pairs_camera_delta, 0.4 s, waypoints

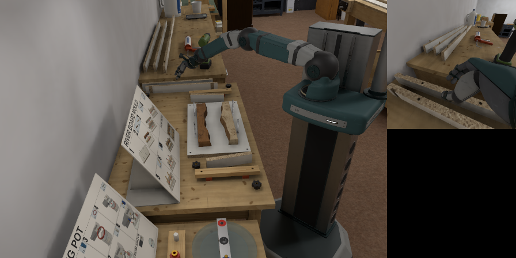R -94 -313 1767, -57 69 44, -2 -54 84, 31, tips 15 24 124, 24 69 125, 7 70 125. Base. Camera 732, -7 -84 -54

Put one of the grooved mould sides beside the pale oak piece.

position x=+2 y=+36 z=+25 rotation rx=+0.0 ry=+0.2 rz=+0.0 grip=+1 thumb thumb_x=+0 thumb_y=+0 thumb_z=+0 index index_x=+0 index_y=+0 index_z=+0 middle middle_x=+0 middle_y=+0 middle_z=+0 | base forward=+0 left=+0 turn_left=+0.0
